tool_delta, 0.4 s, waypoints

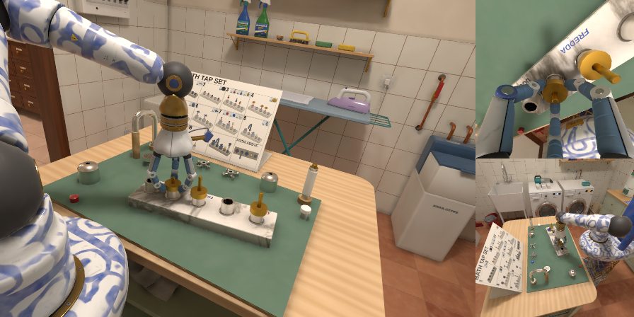R -116 362 558, 0 100 0, 8 0 -100, 34, tips 0 -25 146, 22 13 146, -21 13 146. Base. Camera 440, 6 44 90, 99 -13 0

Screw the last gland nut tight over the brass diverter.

R500500499500500500509t500495500i504502500m496502500 B500500500
